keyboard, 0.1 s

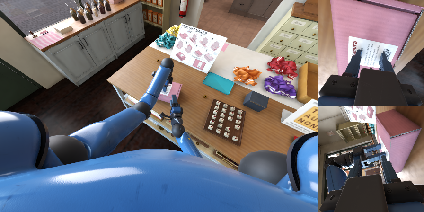R 95 604 386, -5 10 99, -6 99 -10, 50. L 52 656 526, 1 100 3, -34 3 -94, 47. Base. Camera 746, 0 88 48, 100 0 0

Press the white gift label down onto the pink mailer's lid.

L> a3 s8
